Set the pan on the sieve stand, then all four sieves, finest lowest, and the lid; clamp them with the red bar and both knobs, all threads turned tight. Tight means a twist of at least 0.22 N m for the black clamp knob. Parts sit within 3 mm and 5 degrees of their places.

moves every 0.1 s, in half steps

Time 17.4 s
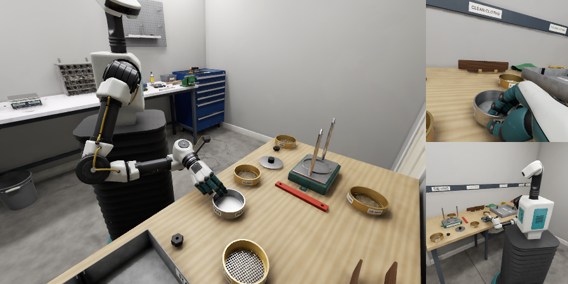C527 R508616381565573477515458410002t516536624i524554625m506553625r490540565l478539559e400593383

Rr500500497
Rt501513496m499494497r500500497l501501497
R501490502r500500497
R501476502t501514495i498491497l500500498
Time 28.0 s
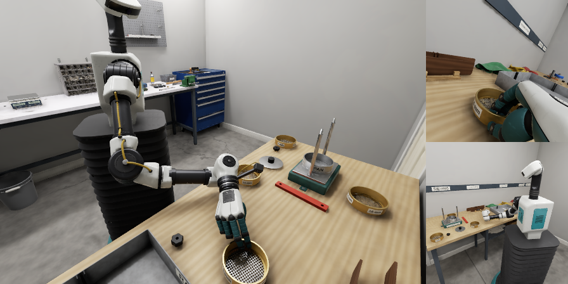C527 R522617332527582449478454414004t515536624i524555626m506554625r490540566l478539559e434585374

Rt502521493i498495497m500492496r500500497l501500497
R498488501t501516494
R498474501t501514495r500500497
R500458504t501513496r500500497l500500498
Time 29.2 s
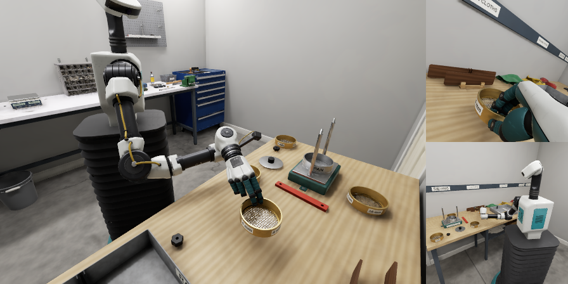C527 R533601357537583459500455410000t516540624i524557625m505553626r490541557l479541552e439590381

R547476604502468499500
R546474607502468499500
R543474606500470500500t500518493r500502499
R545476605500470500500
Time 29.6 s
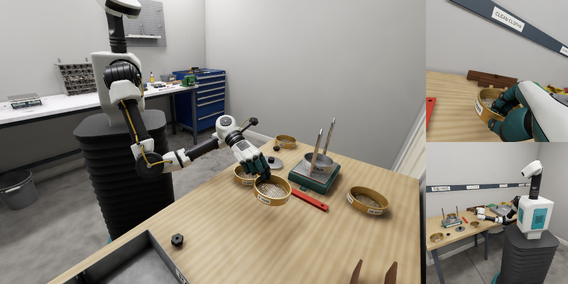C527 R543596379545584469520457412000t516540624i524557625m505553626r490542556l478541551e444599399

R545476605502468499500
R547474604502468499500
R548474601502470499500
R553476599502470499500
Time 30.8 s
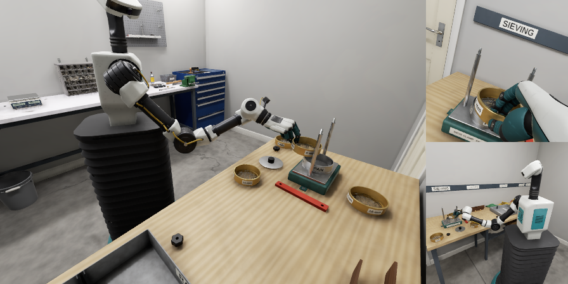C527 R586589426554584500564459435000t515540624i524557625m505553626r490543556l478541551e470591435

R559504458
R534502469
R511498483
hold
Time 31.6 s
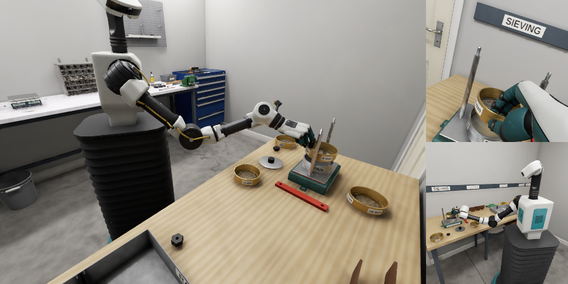C527 R595590420554584501565459436000t515540624i524557625m505553626r490543556l478541551e476586432

R499500503498498501500
R500508509498498505500
R500512509
R499514507499500503500
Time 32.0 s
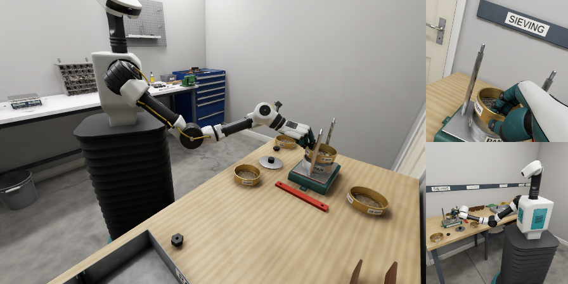C527 R595592421552585501566460437000t515540624i524557625m505553626r490543556l478541551e477585433

R498514501
R496514502499500498500
R496512500495500496500
R496510502494500492500
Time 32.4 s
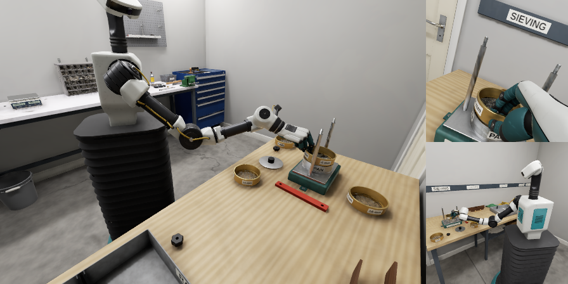C527 R595596421552585499566459437000t515540624i524557625m505553626r490543556l478541551e476586433

R496504502494500492500
R496500502
hold
hold
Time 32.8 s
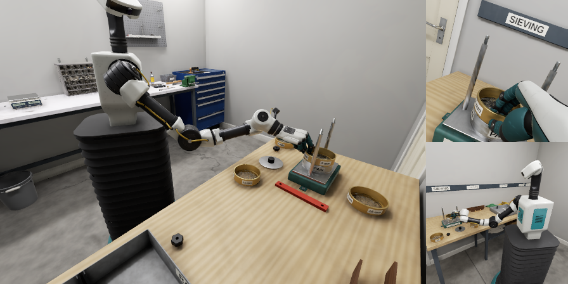C527 R595597421555583497565455438000t515540624i524556625m505553626r490543556l478541551e474588433

R498494501t499513495i499493497m500492496
Rt500505499i500497500m500497499
R498492501500500500500t500499500i500501500m500501500
R496494502t500497500i500503500m500503500
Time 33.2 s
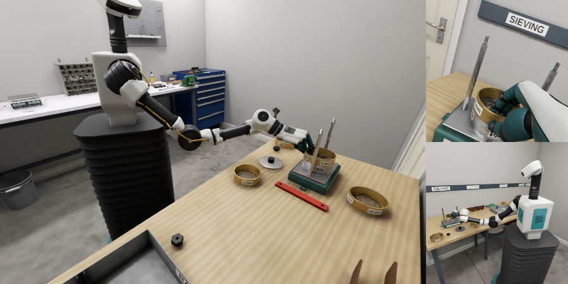C527 R595597421555584497565456438003t515538625i524557625m505555626r490543556l478541551e475587433

Rt500496499i500505499m500505499
R496492502t500487499i501514499m500515499r500498504l500500503
R496470502i500511501m501512500r500499504l500499503
R496446502t500491500i500505501r500498507l501498506
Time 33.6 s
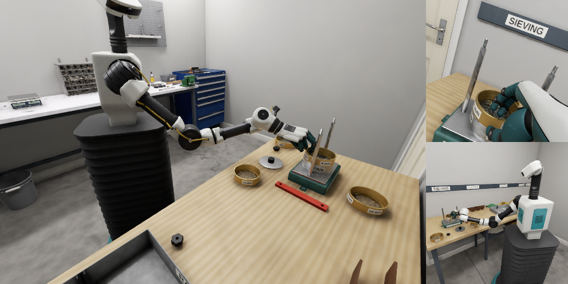C527 R595594421555583497565455438027t515527624i524570625m506567625r490542559l478541554e475587433

R496438506500498500500m501502500r500500504l500499504
R496448513502494499500t500500501r500500504l500500503
R492472533504484500500r500500502l500500502
R488494551506474499500r500500502
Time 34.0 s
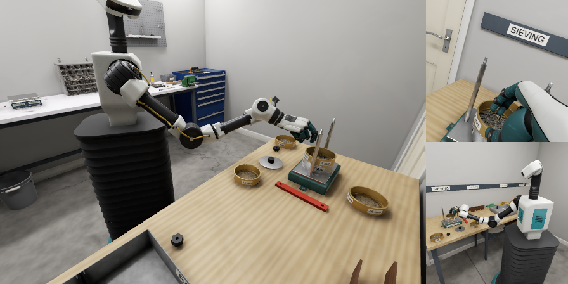C527 R594586425555583503569457442027t515526625i524567626m506568625r490541564l478540558e476586433

R485512566510466497500
R483520572512464496500r500499501l500500501
R486528577512462496500r500499501
R488530581510462497500
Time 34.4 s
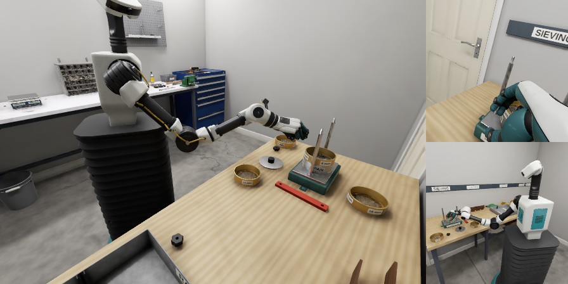C527 R592591441553581523581459458027t515526625i524567626m506568625r490540565l478540559e471590434

R488532585510462497500r500500501l501499501
R489532587512462496500
R487532588512462496500
R486532591512462496500
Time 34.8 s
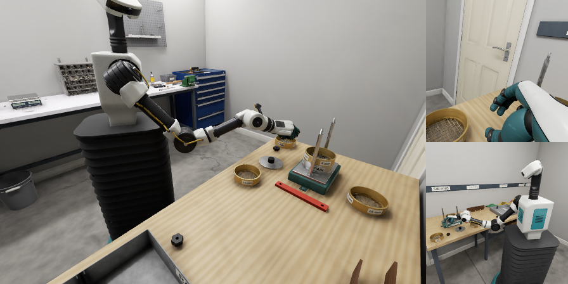C527 R589598459546578542589459478027t515526625i524567626m506568625r490540566l479539560e469593437

R484532596512462496500
R485532593512462498500
R486526582511468499500
R489516562508476498500
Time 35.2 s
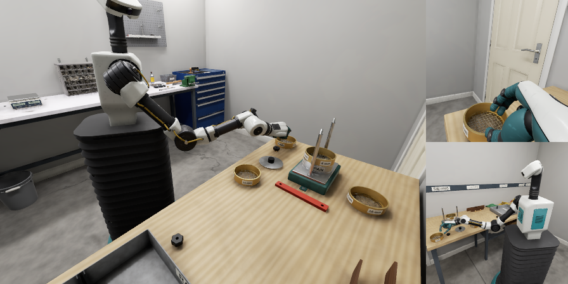C527 R587605477536574558591459496027t515526625i524567626m506568625r490540566l479539560e468592441

R491506536
hold
hold
hold
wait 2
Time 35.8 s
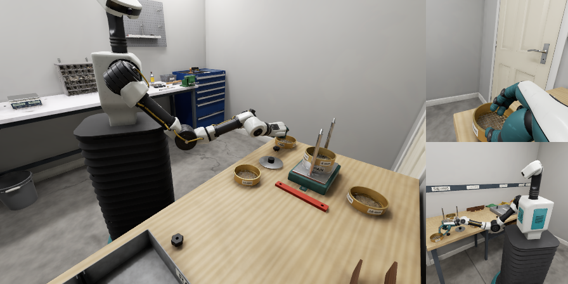C527 R586606480534573560591459499027t515526625i524567626m506568625r490540566l479539560e469592442

R498498501
hold
R498498501
hold
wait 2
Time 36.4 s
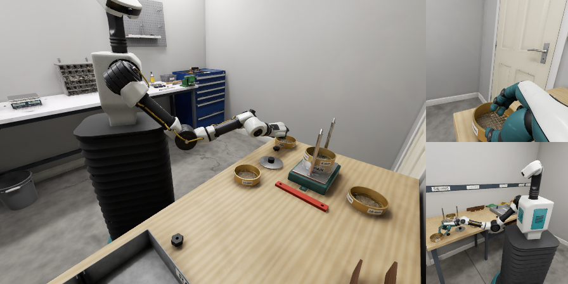C527 R586606480534573560591459499027t515526625i524567626m506568625r490540566l479539560e469592442

R498514501t500507500i500494500m500495500
R496532502
R496542502i500494500m500495500
R497536504t500506500i500494500m500495500
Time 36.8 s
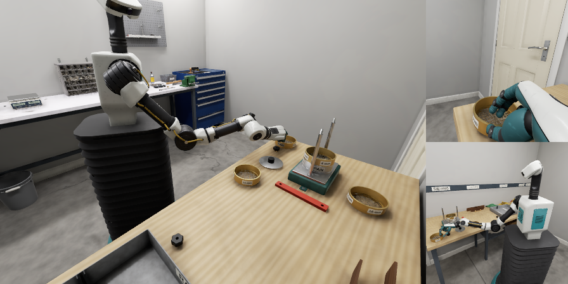C527 R586612480534573560591459499016t515532625i524562626m506563625r490540566l479539560e468592442

R499526503t500506500i500494500m500495500
R498514501t500506500i500494500m500495500
Rt500506500i500494500m500495500
Rt500501500i500494500m500495500
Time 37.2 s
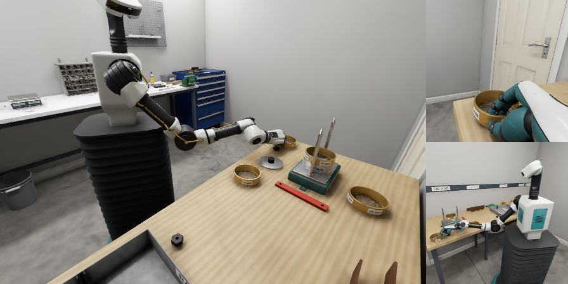C527 R586616480534573560591459499004t515538625i524556626m506558625r490540566l479539560e468592442

Rt500500499i499498499m500495500
Rm500495500
Rt500509498i499494498m500499499
Rt501517495i499491498m500496497r500500498l500501498
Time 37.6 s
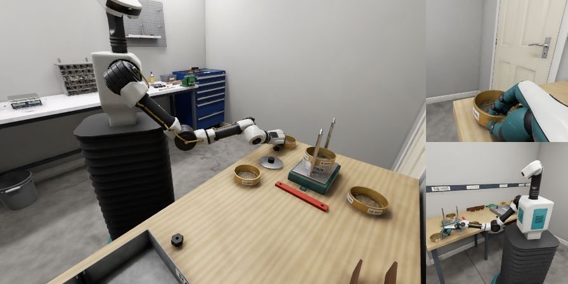C527 R586616480534573560591459499002t515537625i524555626m506553626r490540566l479539560e468592442

Rt502524492i498488496m499493495r500500497l500500497
R496494502t501523491i496487495m499491495l501500497
R497480504i496487495r500500497l501500497
R498464501r500500497
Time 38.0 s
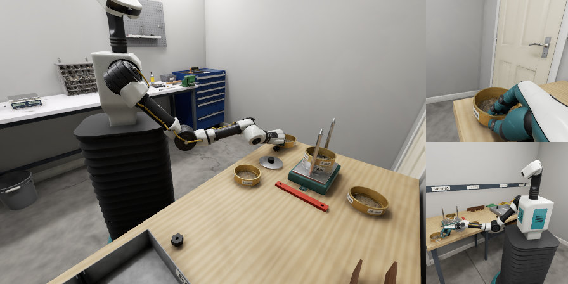C527 R586615480534573560591459499000t515540625i524554626m506554625r490540563l479539557e468592442

R498444496499502498500l500500498
R494434485499506498500t503521491r500500497l500500498
R490430458500518500500
R486430429501530502500r499500497l500501498
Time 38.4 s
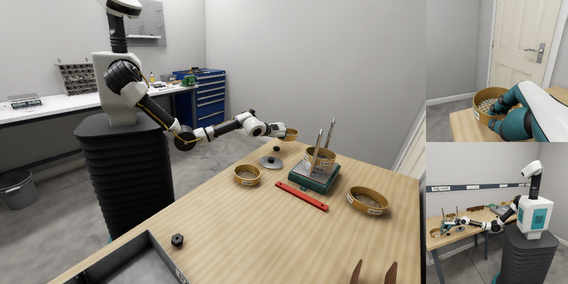C527 R586604476537573558591459494000t515540625i525553626m506554625r491540560l479539554e467593441

R483430410501536502500
R482432404501540502500
R483434405499542503500r500501498l500501498
R485434409499542503500
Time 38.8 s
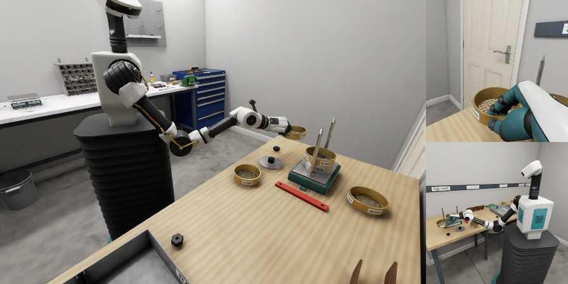C527 R583591457550574546587461469000t515540625i525553626m506554625r490540558l478540552e464596436

R490442415501540502500
R495454421501542502500r500502499l500501499
R505466430499542503500
R512476435498542501500
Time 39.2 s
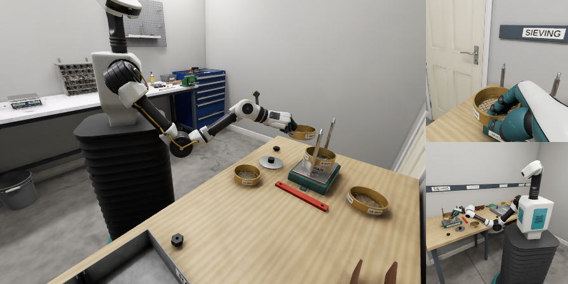C527 R583582440559574531575463446000t515540625i525553626m506554625r490542556l478542551e466595432

R527488430498538501500
R538496424500534500500
R545504430500524500500
R541508445500512500500
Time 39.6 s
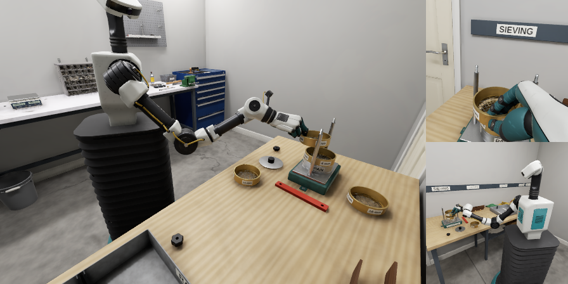C527 R590582425564575517561463430000t515540625i525553626m506554625r490543556l478542550e472590430

R529506465
R514500484500502500500
R503496496
R498494501
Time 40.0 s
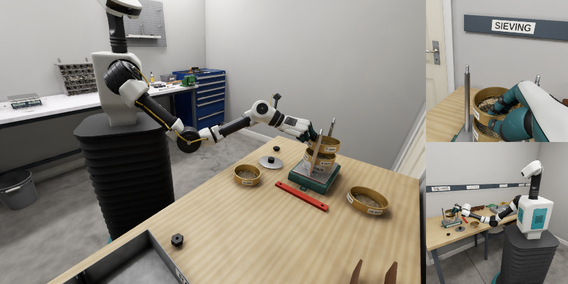C527 R595583420564575515560464428000t515540625i525553626m506554625r490543556l478542550e475587428

hold
hold
R497498499504500500500
R496500500511500503500
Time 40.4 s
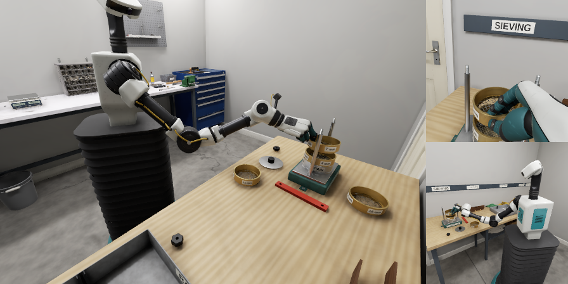C527 R595583420564575516560465428000t515540625i525553626m506554625r490543556l478542550e475587427

R495502498513500504500
R495506498513500504500
R496512497
R497514499
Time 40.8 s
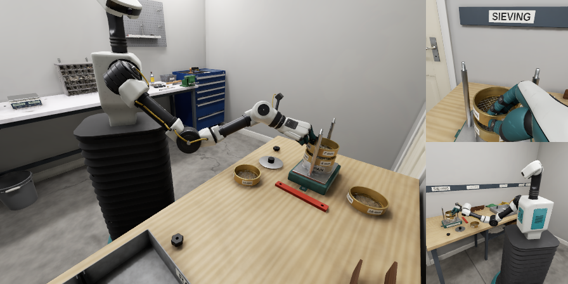C527 R594586419562575523561473425000t515540625i525553626m506554625r490543556l478542550e475587426

R496512502
R496512502498500496500
R496510502495500494500
R496510502494500492500
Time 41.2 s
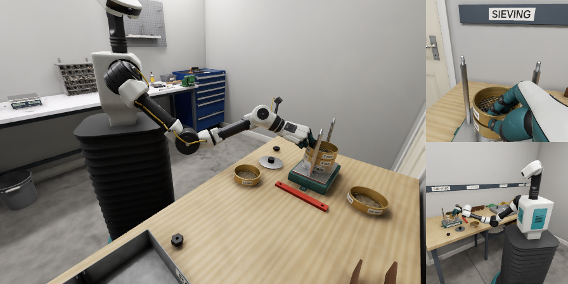C527 R594589419563575522560471426000t515540625i525553626m506554625r490543556l478542550e473588426

hold
hold
hold
Rt502516494i497490496m500493496
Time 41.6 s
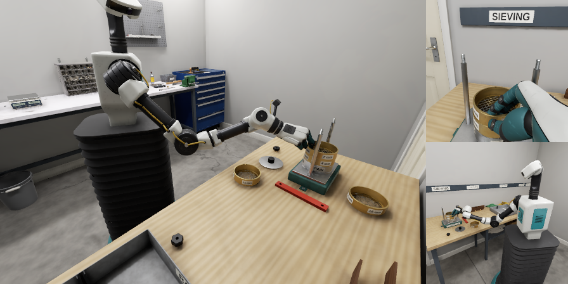C527 R594590419565574520559468426000t515540625i525553626m506554625r490543556l478542550e472589426

Rt501505499i499497499m500497499
R496494502t500499500i500501500m500501500
Rt500497500i500503500m500503500
Rt500496500i500505500m500505500
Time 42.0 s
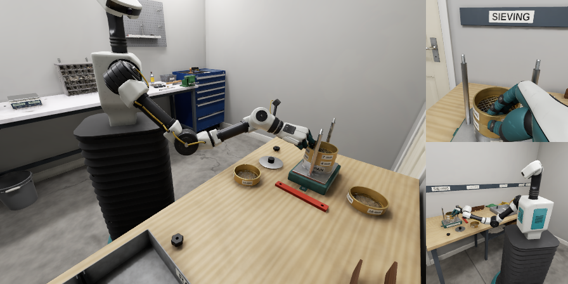C527 R594590419565574520559468426003t515538625i525555627m506556625r490543556l478542550e472589426

R498492501t500486499i500512498m500515499r500500503l500498504
R498468501i500516500m500511500r500499504l500499503
R496444500t500491499i499510499r500498507l501498506
R489438501i499504500r500499504l501499503
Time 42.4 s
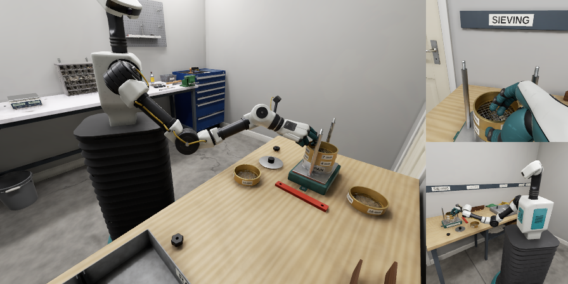C527 R594584419565573520559468426028t515525624i525569626m507568625r490541560l478540554e474588426

R479454499r500500504l500500502
R454482499497496499500t500501500i499499500r500500502l500500502
R426506496496494497500r500500502
R402528494495492498500r500500502
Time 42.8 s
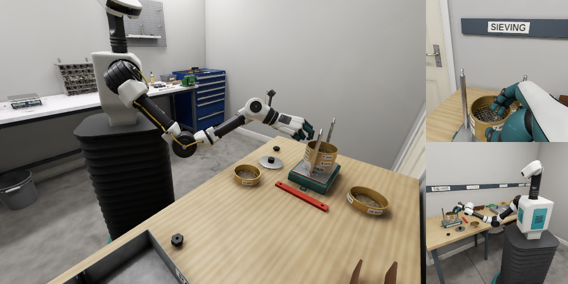C527 R586580419565573521561467428028t515526624i524568625m507568625r490541564l478540557e469592422

R394538491495492498500r500500502l500500502
R391544493495492498500
R390542491496494497500r500499501
R390542491496494497500l501500501
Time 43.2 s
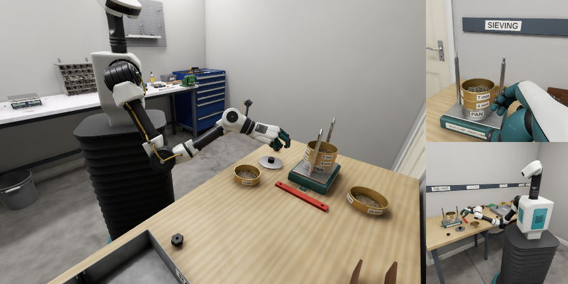C527 R565589417565573521564463432027t515526624i523568625m507568625r490541566l478539559e448602410

R392540491497492499500
R390542491496492500500
R390542491495492498500
R389542494496492497500
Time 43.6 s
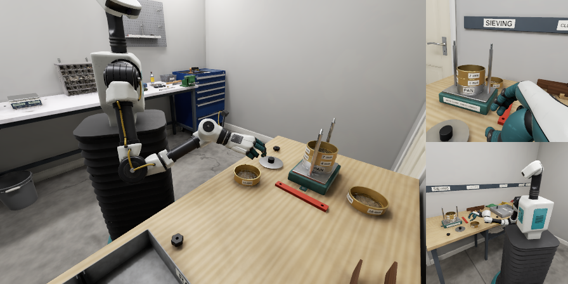C527 R542598414565573522566460436027t515526624i523568625m507568625r490540566l479539560e424602394

R395540498496492497500
R411534498497494499500
R435526500497494499500
R465514502
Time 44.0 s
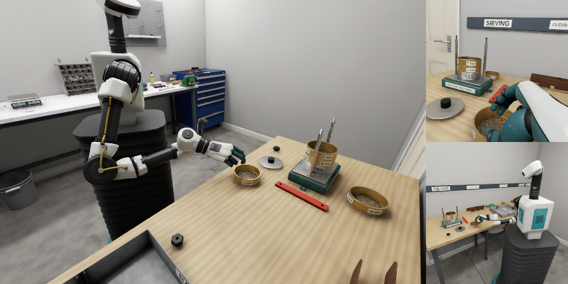C527 R526604413565573523568458440027t515526624i523568625m507568625r490540566l479539560e405593381

hold
hold
hold
hold
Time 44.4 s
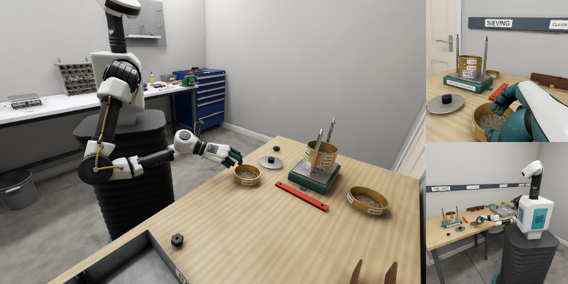C527 R523606414565573524569458441027t515526624i523568625m507568625r490540566l479539560e404592381

hold
R504498503
hold
hold
hold
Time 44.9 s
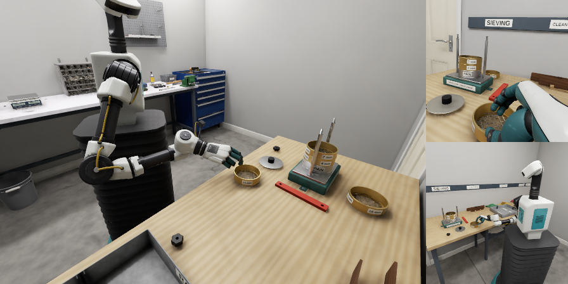C527 R523606414565573524569458441027t515526624i523568625m507568625r490540566l479539560e404592381

R499516503t500504500i500495500m500495500
R497534504
R497542504i500495500
R500536504501500502500t500503500i500495500m500495500
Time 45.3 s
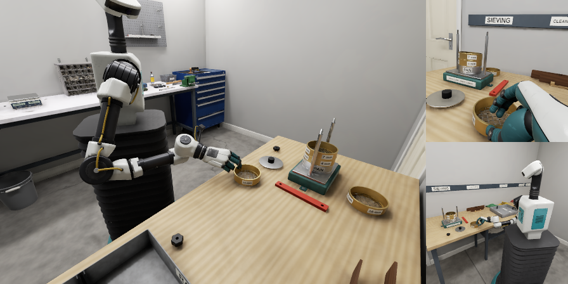C527 R523612414565573524569458441019t515530624i523563625m507563625r490540566l479539560e402595385

R502528504t500503500i500495500m500495500
R501518502i500495500m500495500
Rt500503500i500495500m500495500
R499500503t499503500i500495500m500495500
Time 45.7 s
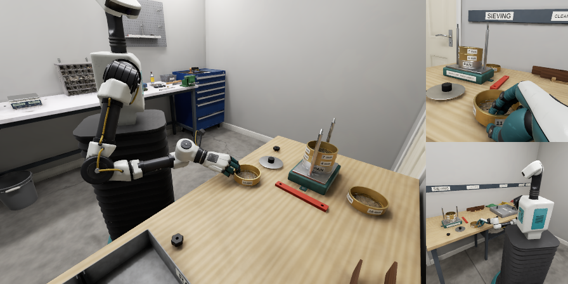C527 R523616414564573524569459441011t516532624i523558626m507558625r490540566l479539560e401596387

Rt499503500i500494500m500495500
Rt500503501i500494500m500495500
Rt500504500i500500499m500496500
Rt500503499i499497498m500499499
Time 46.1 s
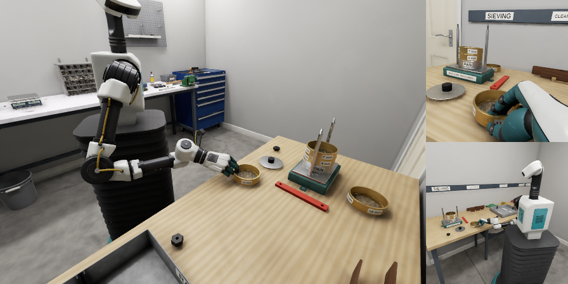C527 R523616414564573524569459441004t515535625i524554626m507553626r490540566l479539560e401596387

Rt501511496i498493497m499496497r500500498l500500498
R501496502t502517493i498489496m499493495r500500497
R501482502t502519492i498489496m499492495l501500497
R501466502m499491496r500500497
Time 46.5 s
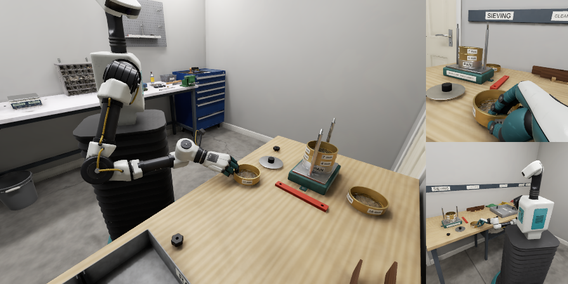C527 R523615414564573524569459441001t515537624i524553625m506552624r490540564l479539558e401596387

R504450503t501518493i497489496r500500497l501500498
R512438505500502500500l500500498
R538428512r500500497l500500498
R563424517500504500500
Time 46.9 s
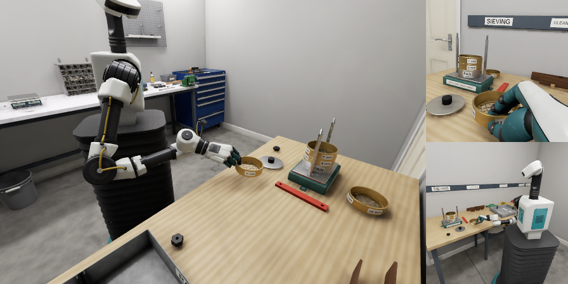C527 R526604414564573524569459440000t515537624i524552626m506552625r491540561l479540555e407595384

R582426523500506500500r500500497l500500498
R590428526499506503500
R593430528499506503500r500501498l500501498
R593430531501508502500
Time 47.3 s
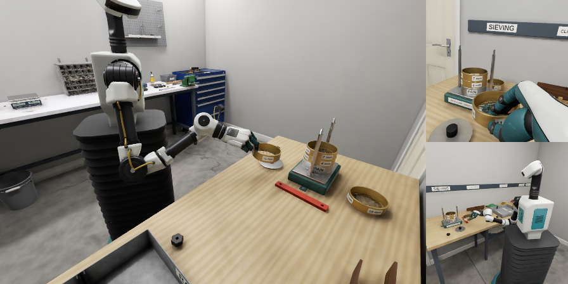C527 R543590419564574522567461437000t515537624i524552626m506552625r491540558l479540553e430604401

R592432534501510502500
R593434537500510500500r499501499l500501499
R596442538500510500500
R599450535502510499500
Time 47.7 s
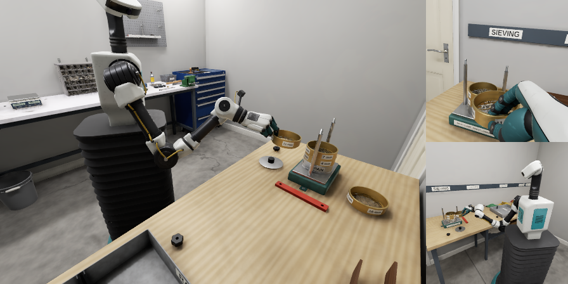C527 R563579426564575518564462433000t515537624i524552626m506552625r490541557l478541552e454602423

R600460523502510499500r500501499l500501499
R600474507500508500500
R596490482500506500500
R592504460
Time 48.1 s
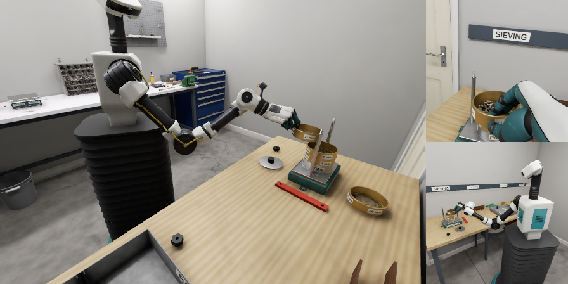C527 R584574428563576515561464429000t515537624i524552626m506552625r490542556l478542551e471591432

R568510454501504497500
R543510462
R519504479
R504496491
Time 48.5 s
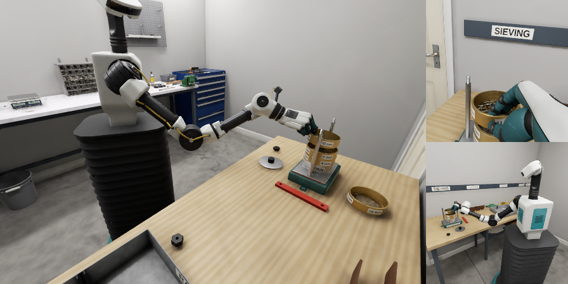C527 R595577420564576515559464428000t515537624i524552626m506552625r490542556l478542551e477585429

hold
hold
hold
hold
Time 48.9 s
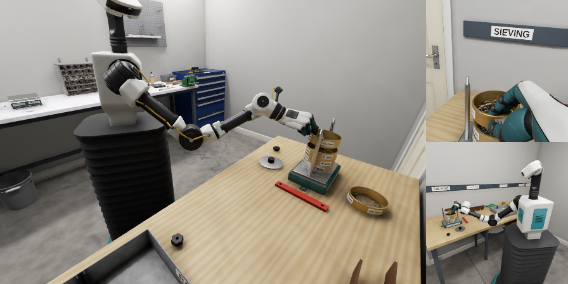C527 R595576420564575515559463428000t515537624i524552626m506552625r490542556l478542551e477585428

hold
R494494501
hold
hold
hold
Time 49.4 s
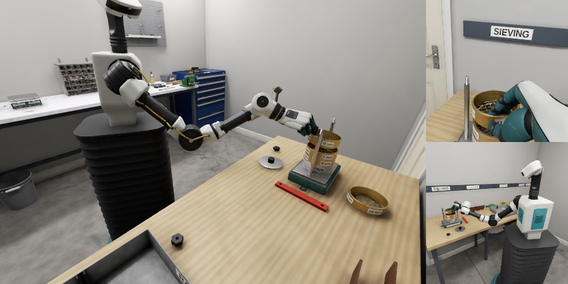C527 R595576420564575514559463428000t515537624i524552626m506552625r490542556l478542551e477585428

R495502498502500495500
R493510495504500491500
R493516495
R496514497
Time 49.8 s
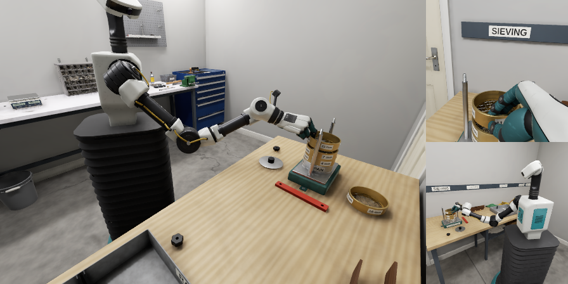C527 R594579419567572516558463427000t515537624i524552626m506552625r490542556l478542551e474587427

R498512501499500498500
R497512504497500495500
R496510502496500493500
R496508502495500491500
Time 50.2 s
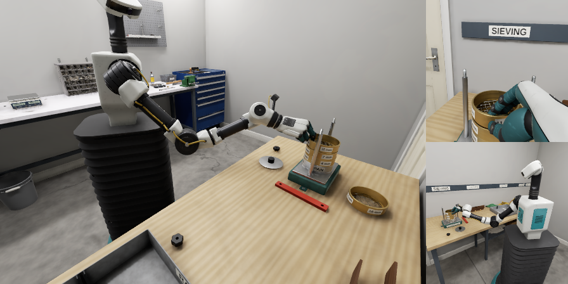C527 R594582419569571515556460428000t515537624i524552626m506552625r490542556l478542551e473589426

R496504502
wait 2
Rt500514496i498492497m500494497r500501500
R498494501t500505499i499497499m500498499
Rt500499500i500501500m500501500r500499500
Rt500497500i500503500m500503500r500499500
